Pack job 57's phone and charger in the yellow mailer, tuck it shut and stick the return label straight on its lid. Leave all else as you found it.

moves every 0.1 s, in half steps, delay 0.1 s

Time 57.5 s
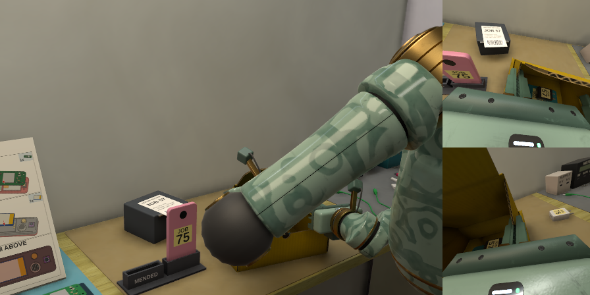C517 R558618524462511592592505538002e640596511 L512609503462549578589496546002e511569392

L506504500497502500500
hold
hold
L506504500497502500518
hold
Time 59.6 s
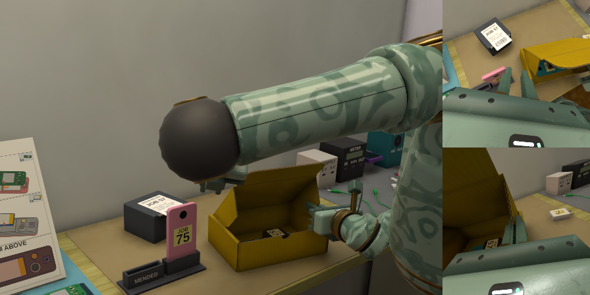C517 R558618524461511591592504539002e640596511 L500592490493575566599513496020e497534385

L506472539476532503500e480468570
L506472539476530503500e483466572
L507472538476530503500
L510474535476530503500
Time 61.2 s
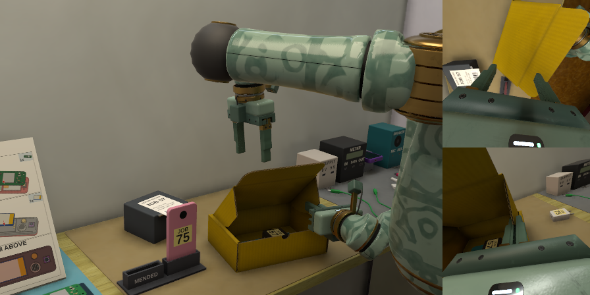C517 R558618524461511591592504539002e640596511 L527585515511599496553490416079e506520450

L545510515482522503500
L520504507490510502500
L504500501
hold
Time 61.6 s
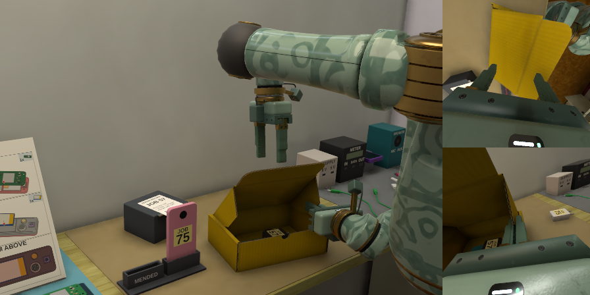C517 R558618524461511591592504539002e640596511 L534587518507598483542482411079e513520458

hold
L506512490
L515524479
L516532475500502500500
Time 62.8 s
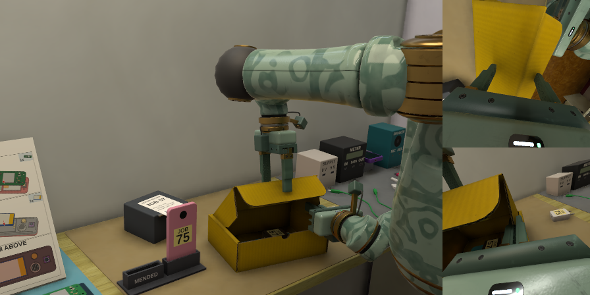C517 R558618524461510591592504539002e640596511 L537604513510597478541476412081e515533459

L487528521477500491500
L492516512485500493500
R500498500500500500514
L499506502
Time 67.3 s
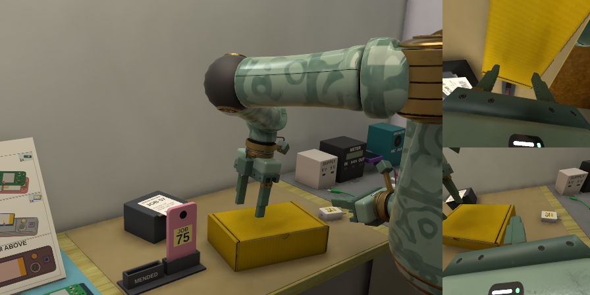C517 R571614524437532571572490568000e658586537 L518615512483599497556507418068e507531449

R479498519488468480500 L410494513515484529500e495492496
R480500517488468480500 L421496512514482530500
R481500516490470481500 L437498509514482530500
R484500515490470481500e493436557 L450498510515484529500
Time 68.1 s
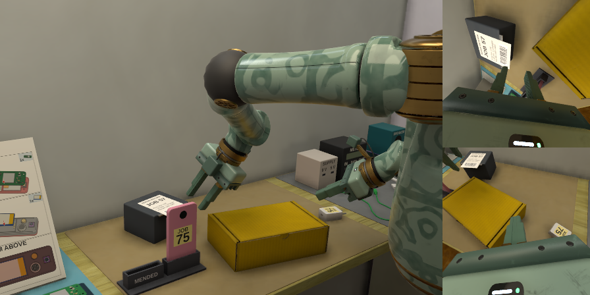C517 R564614531427559534533487593000e657563559 L491614516446584507564546438036e508532451

R487500512488470480500 L475498502515484529500
R488498514490472481500 L479498503514486527500
R492496509493482489500e489456517 L487498502509490518500
R497498503
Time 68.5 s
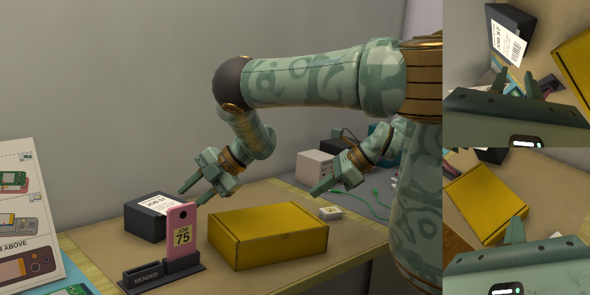C517 R561614534432572512509491599000e655549566 L485614517428569507558566453036e512535455

hold
hold
R495500506495486490500 L493514502
R490500512491474482500 L484530507
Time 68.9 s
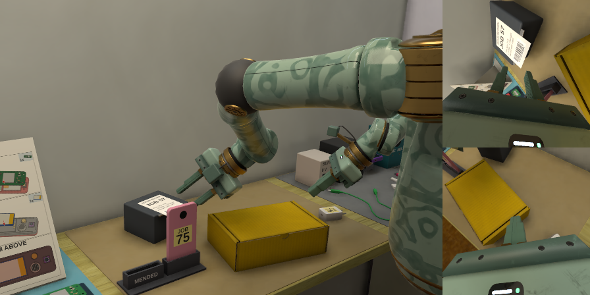C517 R561615534432573509506492600000e654546567 L485614517427568507558567454036e513536455

R487496515490470481500 L481536510
R488496514490472481500 L479534509e515542505
R492494509495482488500 L481526510500500500500e516538503
L482516511
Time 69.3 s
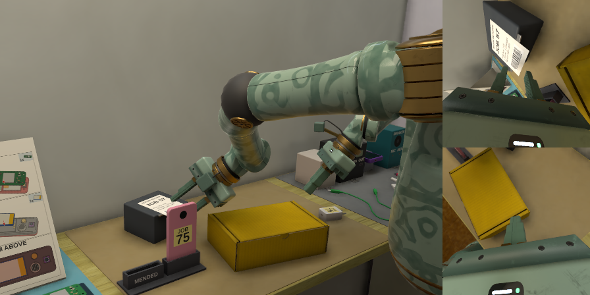C517 R558614538443581492485500599000e647534570 L480622520427568506558567454036e516544456

L484506513
L485500511
L492492506
L501486498500500500488
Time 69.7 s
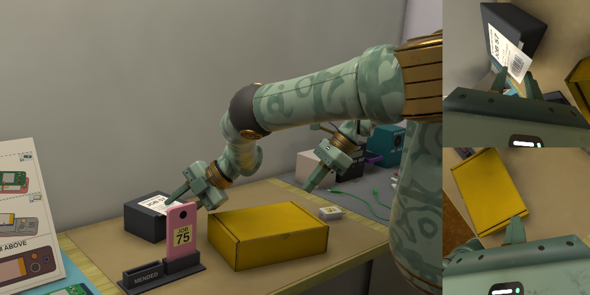C517 R558614538443582491484500599000e646533570 L477623522427568506558567454036e518546458

L503482497
L500484500500500500479
R500500500 L496488502
L497490503
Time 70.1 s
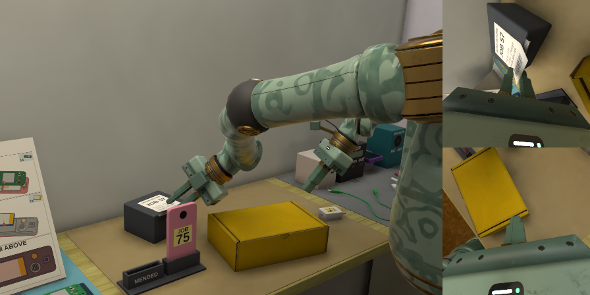C517 R558614538443582491484500599000e646533570 L477620522427568506558567454014e517544457

hold
hold
hold
L500500500500500500486
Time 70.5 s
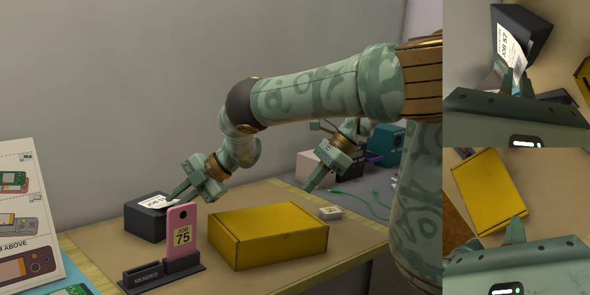C517 R558614538443582491484500599000e646533570 L477619522427568506558567454014e517543457

hold
hold
L503498497
hold
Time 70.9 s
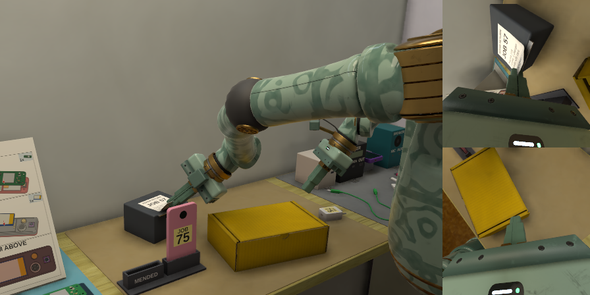C517 R558614538443582491484500599000e646533570 L477619522427568506558567454000e517543457

hold
L500488500
L497470500
L497454500
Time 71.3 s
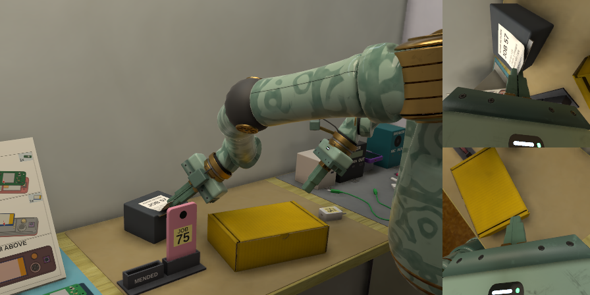C517 R558614538443582491484500599000e646533570 L477617522427568506558567454000e516542457

L497444503
L497434503
L496428502e483450496
L496444502
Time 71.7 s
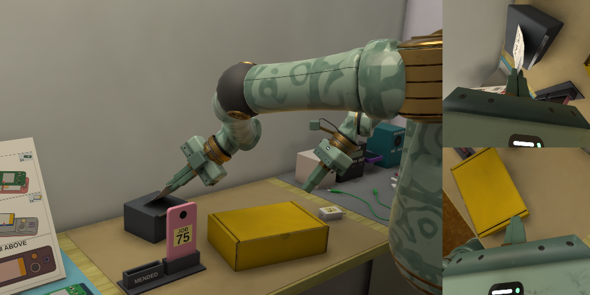C517 R558614538443582491484500599000e646533570 L476605523427568506558567454000e511533455

L497472500
hold
hold
hold
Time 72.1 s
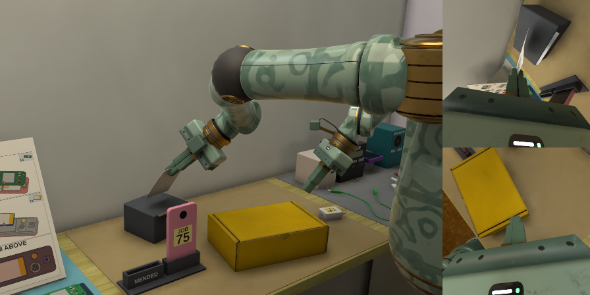C517 R558614538443582491484500599000e646533570 L475599523427568506558567454000e511530454

hold
R491498495 L545496494503512503500
R481498492 L588492489506524505500
R475498489 L604492486508528506500
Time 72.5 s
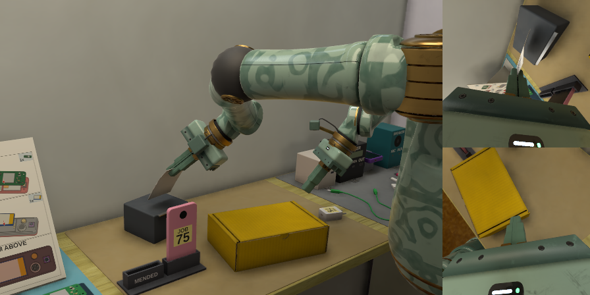C517 R556614537443582491484500599000e644534569 L482599522427567511555568451000e509528452

R475498489 L604492486507528504500
R477498491 L605496485507528504500
R477498491 L607498486506526505500e508494512
R477498491 L607500486505522504500
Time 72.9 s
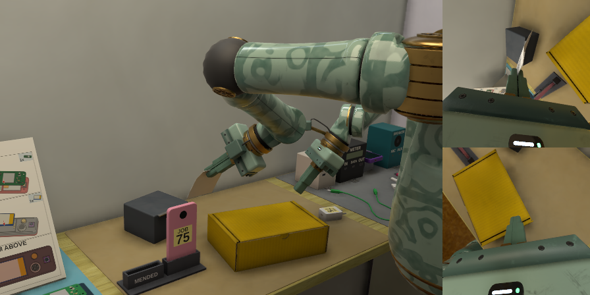C517 R551614535444582491484500599000e639534568 L504598519428563530541573445000e508526451

R477498491 L607500486505522504500
R477498491 L608502484505522504500
R478498492 L600502485505520504500
R488498495 L563502491503512503500
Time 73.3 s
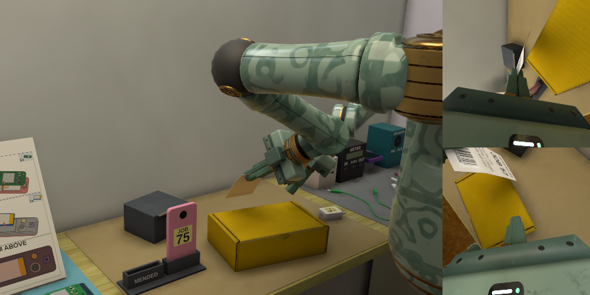C517 R546614533444582491484500599000e634535567 L527598515433560544529576442000e513529457

hold
hold
hold
hold
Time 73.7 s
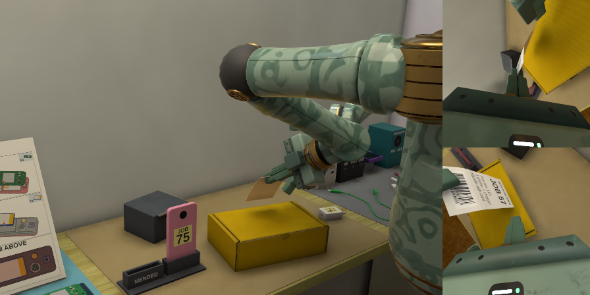C517 R545614533444582491484500599000e633535567 L532598515434559546527577441000e514529458

hold
L500510497
L501522496
R498500499 L501528496
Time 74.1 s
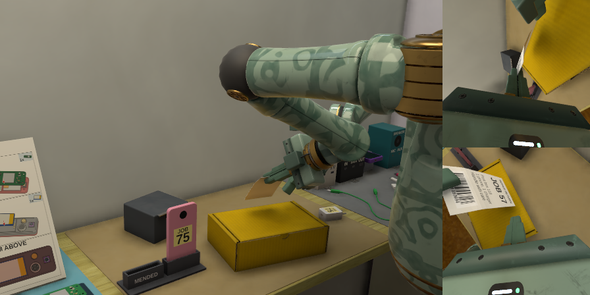C517 R545614533443582491484500599000e633535567 L532600514433559546527577442000e514531458

L500528494
L501528493
L502528488e504514501
L507526482
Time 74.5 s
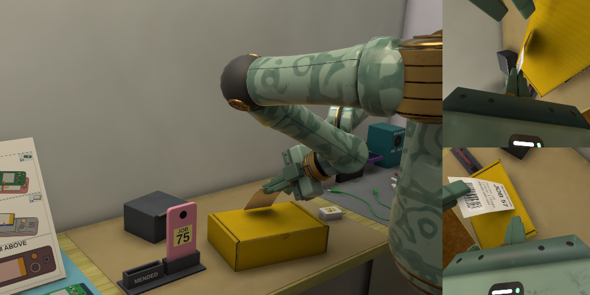C517 R545614533444582491484500599000e633535567 L532606513434559546527577442000e515535458

L510526479
L511528481e499534489
R495500496500498500500 L510530482e497546479
R467510480500494500500 L506530484
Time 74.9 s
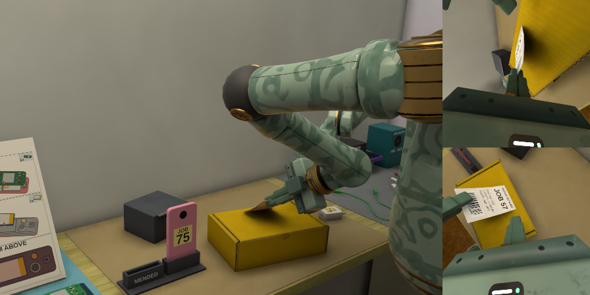C517 R545614533444582491483500599000e633535567 L534612510434559546527577442000e515542456

R440520462500490500500e428506473 L505530488
R428526455500490500500 L502530491
R434524460500490500500 L502526494e502528488
R458520472 L503514497
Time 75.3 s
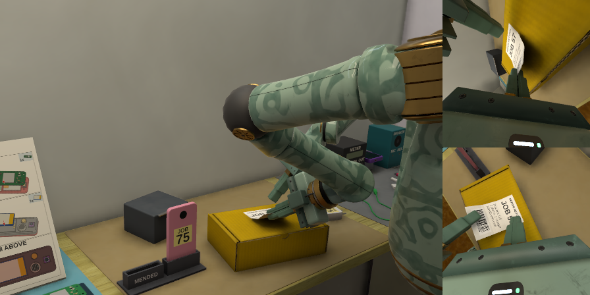C517 R532618525444582487477500597000e617537560 L534619507434559546527577442000e516548454

R483518486 L503504497
R498518496
R500516500
R500510500
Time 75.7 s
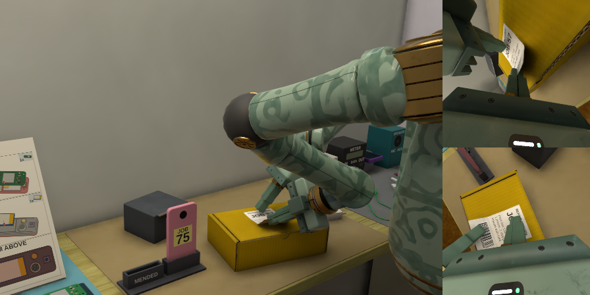C517 R528622522445582486475500597000e615540558 L535620507433559546527577442000e516549454

R500504500500498500500
hold
L500500500
L500500500500500500512
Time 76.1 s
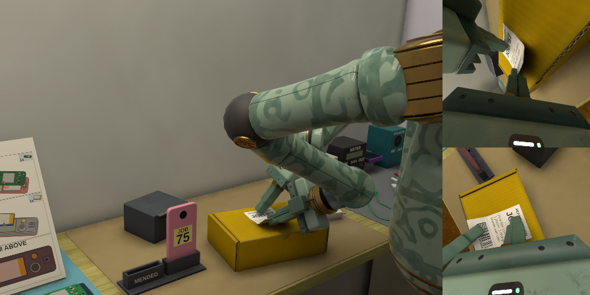C517 R528623522444582485474500597000e615540558 L535620507434559546527577442000e516549454

R500506500
R500508500 L501498498
L502490491
L506480484
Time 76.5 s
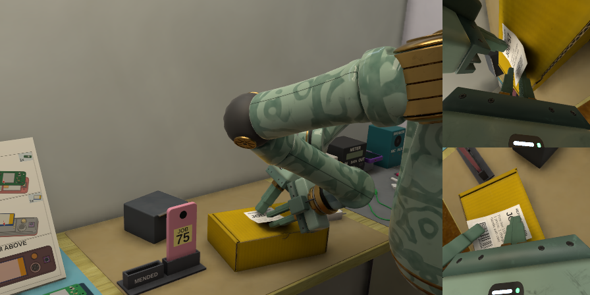C517 R528623522444582485474500597000e615540558 L535619507434559546527577442012e516549453

L507476480
L504476480
L484474476
L459472471500500500528
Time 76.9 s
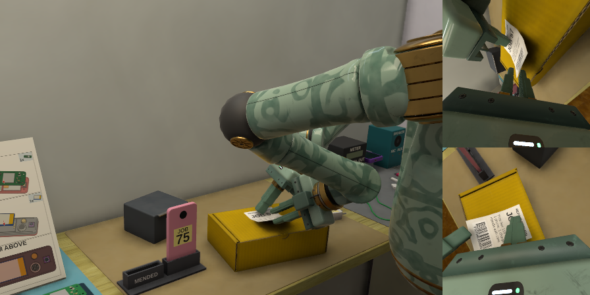C517 R528623522444582485474500597000e615540558 L536614502434559547527577442012e512547450

L439472467
R500506500 L426470466e448464435
R500494500 L422470465e448474413
R502482494 L425470465e456476413
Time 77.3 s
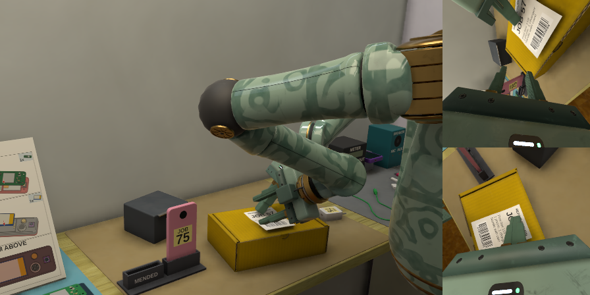C517 R528623522444582485474500597000e615539558 L522608495434559547527577442040e502540436

R514484468 L454480477e474482447
R528496445
R522512459
R507522485
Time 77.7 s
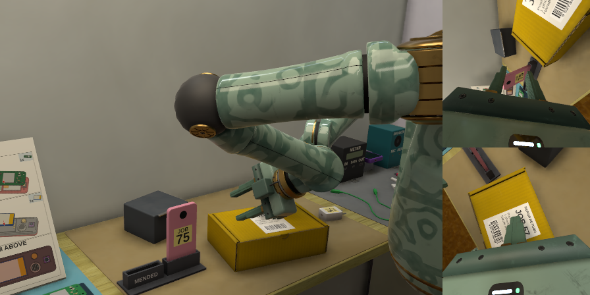C517 R532621515445582485474500597000e616542558 L514605491434559547527577442040e498538429

R500518497
hold
R500492500
R502482494
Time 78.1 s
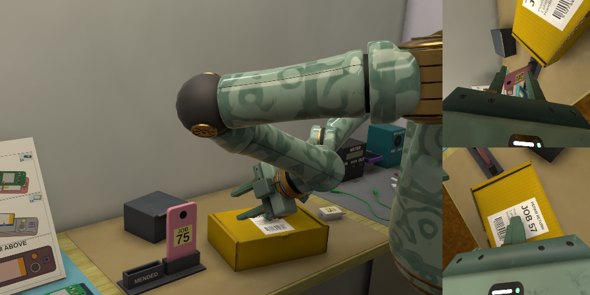C517 R532623514444582485474500597000e616543558 L514605491434559547527577442040e498538430

R514482468
R527496441 L501498498
R522514453
R508524481
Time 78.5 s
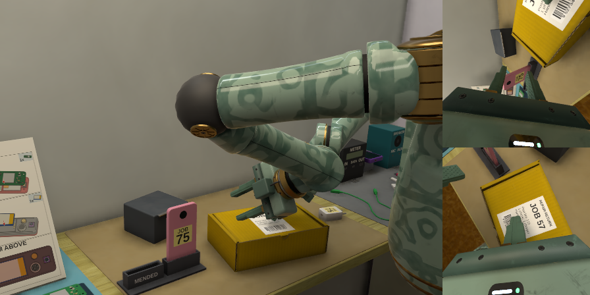C517 R536621506445582485474500597000e617546557 L514605491434559547527577442040e498538430

R501518498
R502502501
R506476502e501478508
R515448505500500500540e506458518
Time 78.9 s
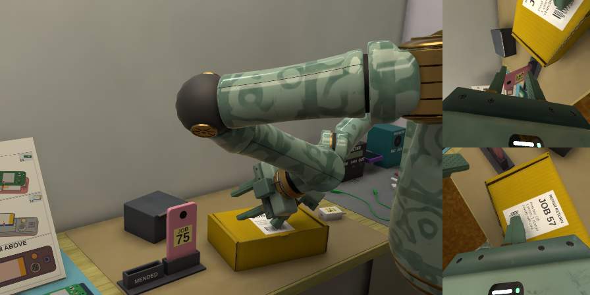C517 R536623506445582485474500597000e617546557 L514605491434559547527577442040e498538430

R542438515
R571444524
R586446529
R586452526
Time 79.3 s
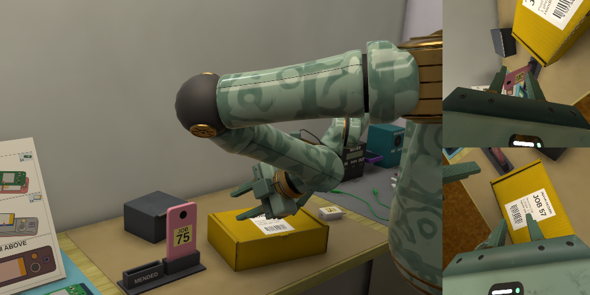C517 R547611509444582485474500597040e629537565 L514605491434559547527577442040e498538430

R555470515
hold
hold
hold
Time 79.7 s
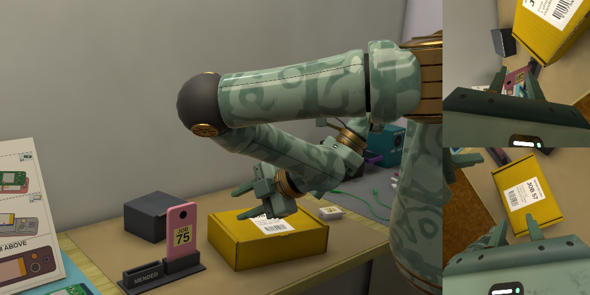C517 R556605512444582485474500597040e636535568 L514605491434559547527577442040e498538430

hold
hold
hold
hold
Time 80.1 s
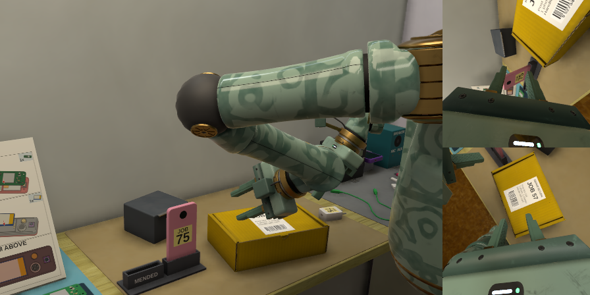C517 R556606512444582485474500597040e636535568 L514605491434559547527577442040e498538430

hold
hold
hold
hold
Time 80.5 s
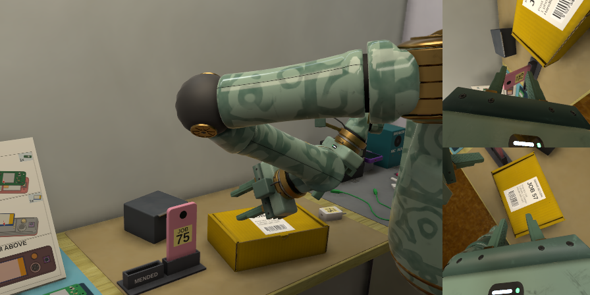C517 R556606512444582485474500597040e636535568 L514605491434559547527577442040e498538430

hold
hold
hold
hold
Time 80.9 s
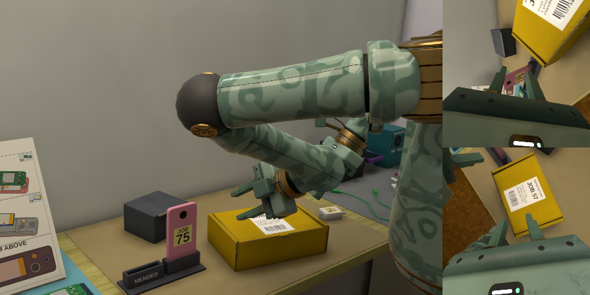C517 R556606512444582485474500597040e636535568 L514605491434559547527577442040e498538430

done
